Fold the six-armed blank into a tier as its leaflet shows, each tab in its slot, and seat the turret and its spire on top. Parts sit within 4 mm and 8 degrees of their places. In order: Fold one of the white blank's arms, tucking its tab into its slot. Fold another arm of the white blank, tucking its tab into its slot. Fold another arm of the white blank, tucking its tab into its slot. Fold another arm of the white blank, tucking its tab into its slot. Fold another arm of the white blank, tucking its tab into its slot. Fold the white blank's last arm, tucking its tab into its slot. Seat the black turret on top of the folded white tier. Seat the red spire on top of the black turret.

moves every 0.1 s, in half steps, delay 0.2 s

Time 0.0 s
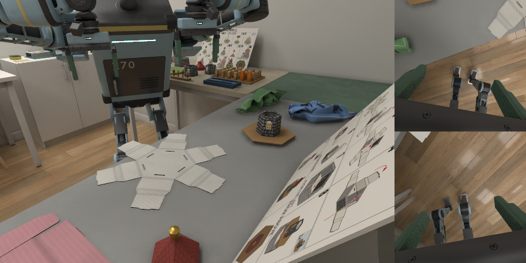C526 R419542437500600500405500469110e344500428 L499534446500600501405500468110e553491499

hold
B503500500
B512500502
B524500503
B536500504
B546501505
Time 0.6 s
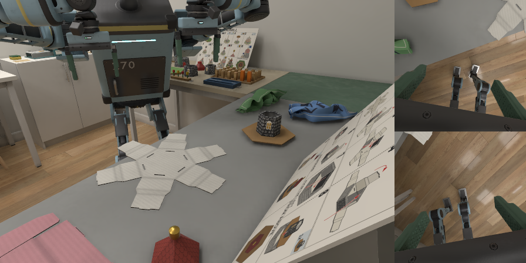C526 R421542435500600499405500469110e344500426 L500534443500600500405500468110e554491498

B554501507
B560501508
B563501508
B563501508
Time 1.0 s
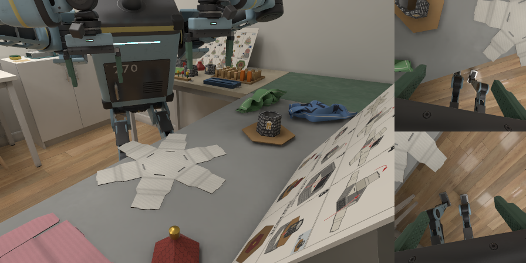C526 R430542414500600500406500467110e353500406 L509534424500600501406500466110e561491482

B561501507
B557500507
B551500507
B544501506
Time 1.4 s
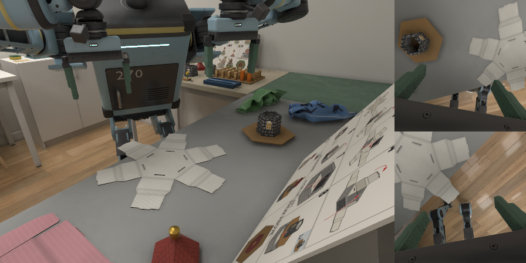C526 R442542387500600500406500465110e365500378 L521534399500600501407500464110e571491458

B534501504
B522500502
B510500501
hold
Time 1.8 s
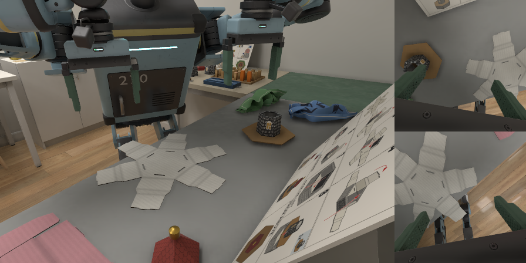C526 R451542370500600500407500463110e375500358 L530534384499600501407500462110e579491442

hold
hold
hold
hold
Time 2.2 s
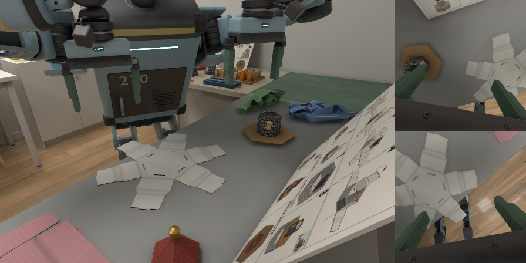C526 R451542370500600500407500463110e376500356 L530534384500600501407500462110e580491440

E492512
E477539
E458569
E446589
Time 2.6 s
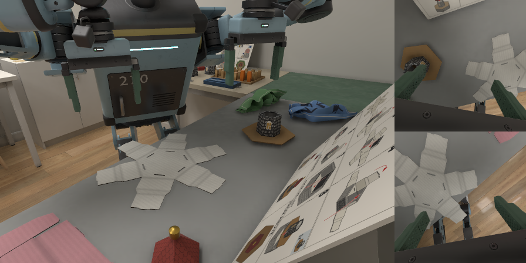C526 R451542370500600500407500463110e376500356 L530534383500600501407500462110e580491440

E447588
E460565
hold
hold
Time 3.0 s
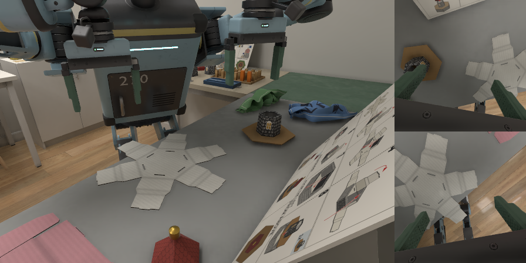C526 R451542370500600500407500463110e376500356 L530534383500600501407500462110e580491440

hold
hold
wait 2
R500504500500500500490 L498506501500500500460
R502528499 L491534512500500500460
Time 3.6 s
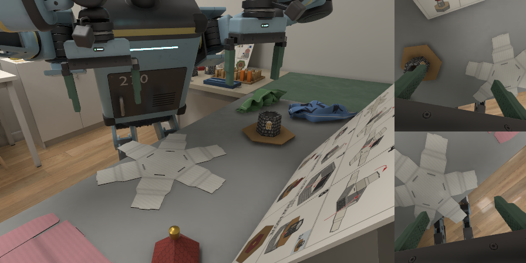C526 R451542370500600500407500463110e376500356 L530534383500600501407500462110e580491440

R505554495499498502500 L483566524500500500460
R507574496499498504500 L477590531500498500460
R507584496499498504500 L474602534500498500460e512536501
R508590494499498504500 L474606536500498500460
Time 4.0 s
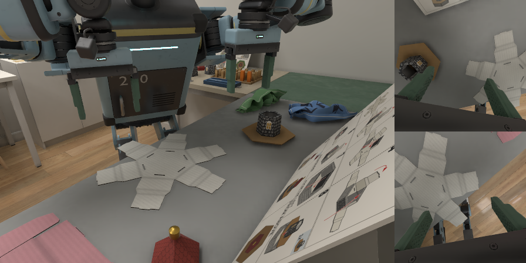C526 R452548369499600500407499463100e376503355 L528542386500600501407500462078e582494440

R506588493497498503500e510536494 L474604534498498499460
R505578495 L478594527499500502466
R502560499 L485578517499500502500
R500534500 L494544509
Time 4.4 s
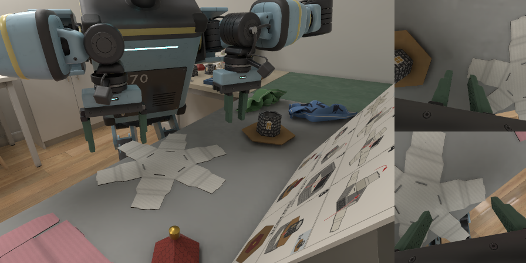C526 R453567368496600499408496461100e379512353 L522565394501600500408501461020e584503439

L499514504
hold
hold
R507522506 L497528495
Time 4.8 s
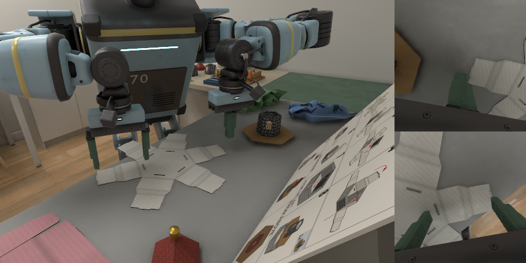C526 R454576368496600498408496461100e380517353 L520576396500600500408500461000e584509438

R509544513 L496552493e492522485
R508546508 L495548495
R503532503 L499530498
R499518502 L498514499
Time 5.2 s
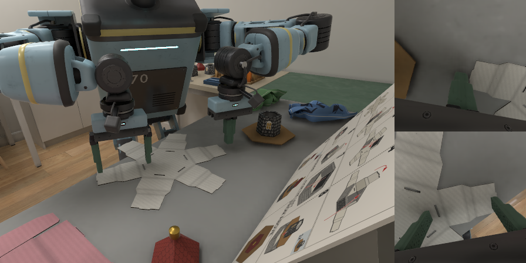C526 R455581369496600498408496461100e381519353 L519582395500600500408500461000e583512437

hold
hold
R498512499500500506500 L491506495503500495500
R500508500 L483504493505502491500
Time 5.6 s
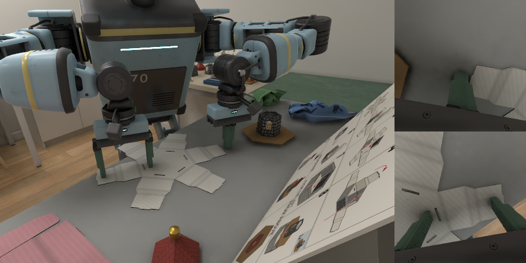C526 R455583369499600498408498461098e381521353 L519585395500600500408500461000e583513436

R500508500 L481502493502502494500
L487498494500500500500
R500512500 L489488495494500513500
R500516500 L487480494489500524500
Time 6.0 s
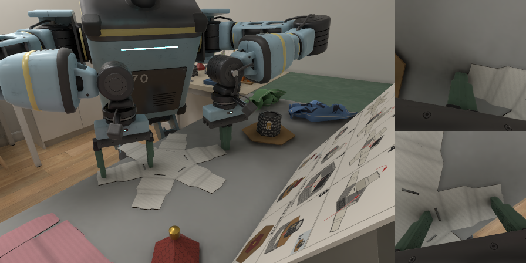C526 R456583369498600499408498461099e381521353 L517584394506600502408506462000e579513432

L487476494485500531500
L485478494484500535500
L487484494486500536500
L487488494487500534500
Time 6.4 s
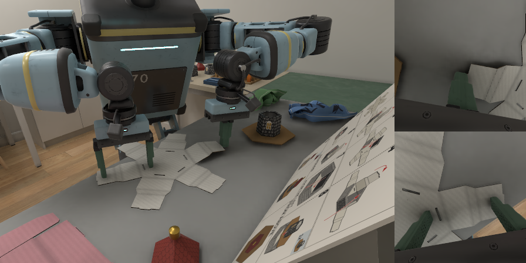C526 R456583369498600499408498461098e381521353 L516581394492600496408491462000e584514438

L484498491488500530500e517516538
L478508490489500524500
L472510488492500521500
L471508486494500515500
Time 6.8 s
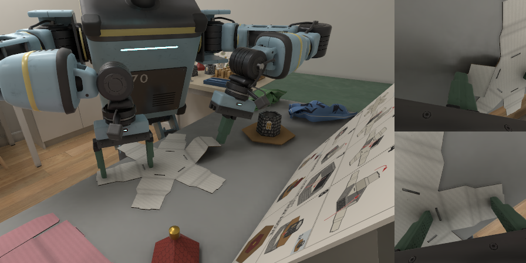C526 R456583369498600499408498461098e381521353 L513579393468594486414465464000e590518449

R498516501498502506500 L480512490500500500500
L491516495506500485500
L499518498511500474500
L501514498514500471500
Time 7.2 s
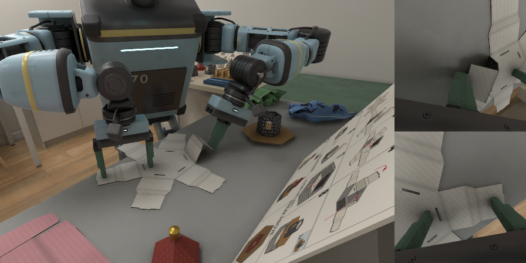C526 R456583370499600499408498461098e381521353 L507581390460590483417456465000e589521448

L499498498509500482500
L497480497
R500514500 L491466495496500507500e503482505
L484460491494500515500
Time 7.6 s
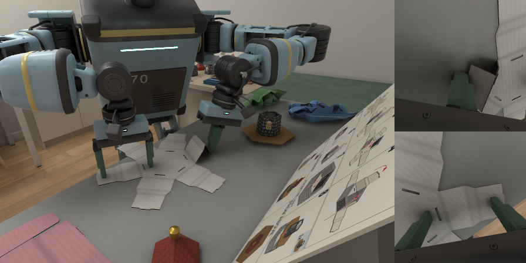C526 R456583370499600499408499461099e381521353 L506583390476597490411474463000e584518438

L476462489492500521500
L471470486489500524500
L463484484490500520500
L461498483494500513500
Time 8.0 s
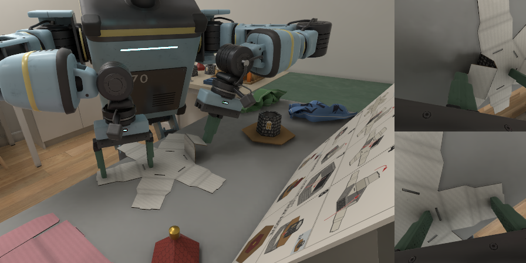C526 R456583370498600499408498462098e381521353 L504576389469594487413467464000e585516439

L471514486500500500500
L486526490505500491500
L501526498506500485500
L512520503506500485539
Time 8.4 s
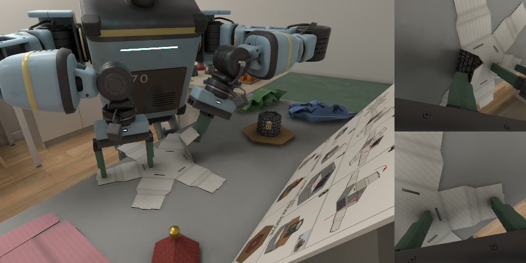C526 R456583370498600499408498462098e381521353 L495574385459590482417456465000e583519436

L521512508506500487500e497484495
L525508509505500489500
L521506508502500499500
L512504503498500508500
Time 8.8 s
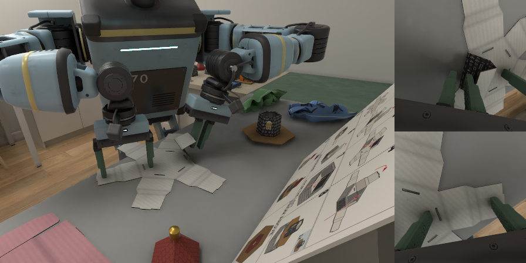C526 R456583370498600499408498462098e381521353 L497578386469594487413466464021e580517433

L501504498494500515500
L491504495491500518500
L484504491494500515500
L478502490497500510491
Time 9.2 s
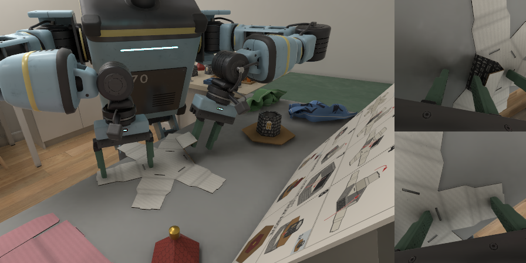C526 R456583370498600499408498462098e381521353 L499579387465592485415462464039e583519437

L478496490501500498500
L480488490506500485500
L484490491511500476500
L489496493512500472500
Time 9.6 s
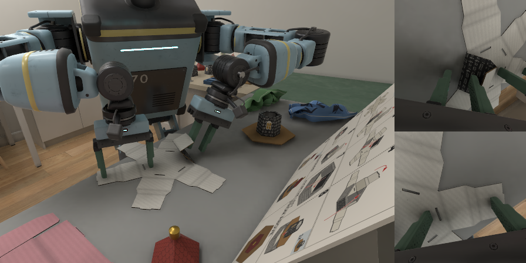C526 R456583370498600499408498461098e381521353 L496579385458589483418455465030e582521436

L493502494512500470500e451464445
L495504495512500470500
L493508496512500472500
L493512496511500474500
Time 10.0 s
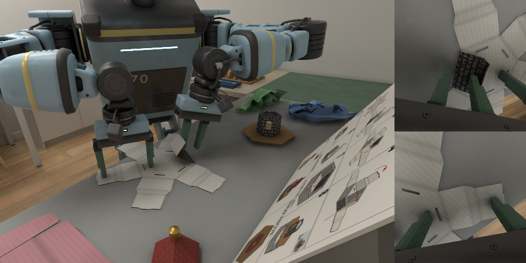C526 R456583370498600499408498461098e381521353 L492577384478597491410476462030e573514424

L495516497507500481500
L499518498505500491500
L501518498503500497500
L502514499501500498500
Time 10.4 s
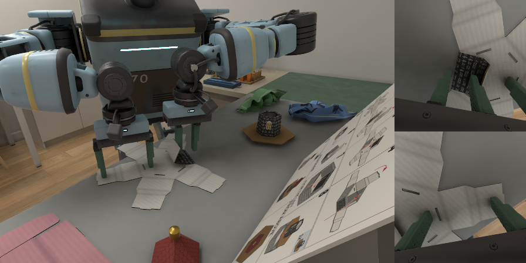C526 R456583370499600499408498461099e381521353 L490580383497600498408496461030e562511415

hold
L501506498
L501506498501500498490
hold
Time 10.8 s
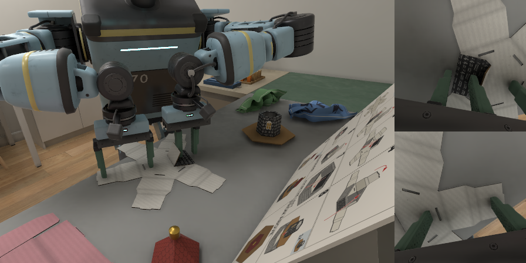C526 R456583370498600499408498462098e381521353 L491582383499600499408499461029e561512414

hold
hold
L499502498500500500494
hold
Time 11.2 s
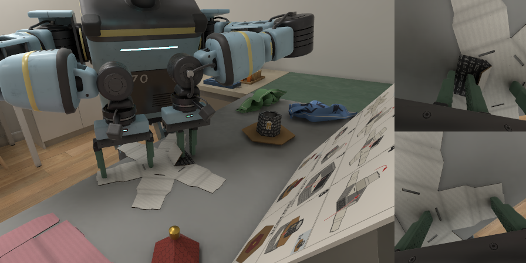C526 R456583370498600499408498462098e381521353 L491582383499600500408499462019e561512414

L501504498
L501510498
L501516498
L501518498
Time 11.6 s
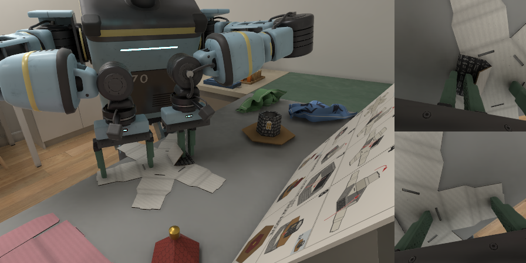C526 R456583370498600499408498462099e381521353 L490582383500600500408499462012e560512413

L499520498
R498516499 L497520497
hold
hold
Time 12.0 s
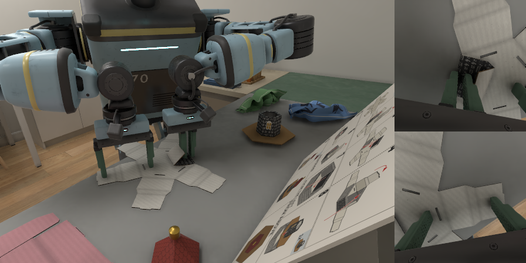C526 R456583370498600499408498462098e381521353 L491583384499600499408499462010e561513414

hold
L501508498499498504500
L504502501497498510490
L508496502493500519500e536504528
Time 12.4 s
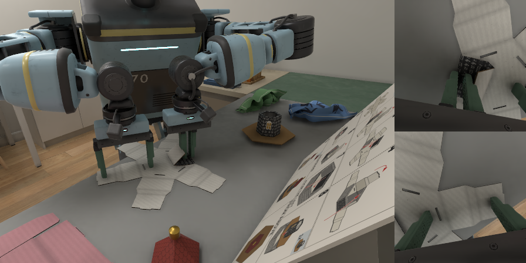C526 R456583370498600499408498462098e381521353 L491583383499600499408499462010e561513414

L512492503489500526500
L515486504486500529500
L514482504485500531500
L513480506487500532500
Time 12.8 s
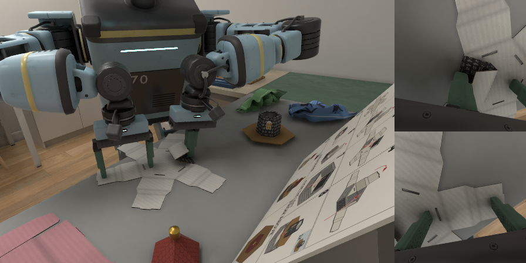C526 R456583370499600499408499462099e381522353 L492583384488599495409487462000e569514420

L519482507490500528500
L528484510493500517500
L540488515
L549488519e530488551
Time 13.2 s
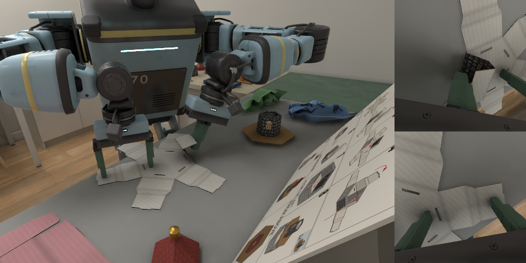C526 R456583370499600499408499462099e381522353 L496578385464592484415460464000e582519434

L553484520499500502540e527484555
L539470517498500506540
L523460508497502510540
L510470503498502506530
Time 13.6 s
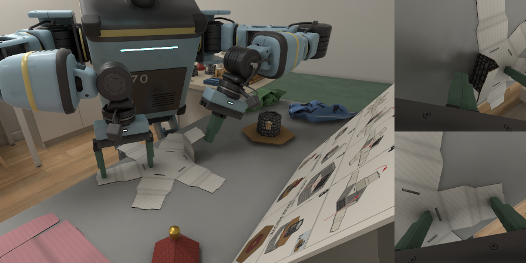C526 R456583370499600499408499462099e381521353 L506575390461590483417457465006e588517446

L504490499499500502500
hold
hold
hold
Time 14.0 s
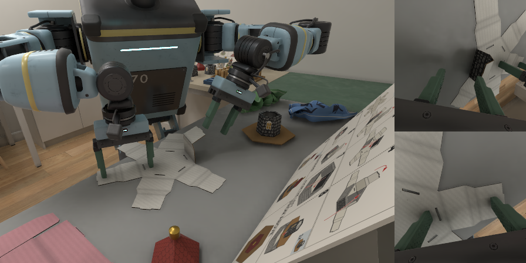C526 R456583370499600499408499462099e381521353 L509569391457588482418453466050e591516452

hold
hold
L500504500
hold
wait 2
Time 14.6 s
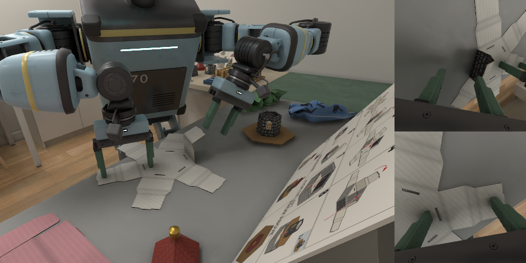C526 R456583370499600499408499462099e381521353 L509569391457588482419453466050e591516452

L488486492
L473474486
L456484480
L447504475
L450518476
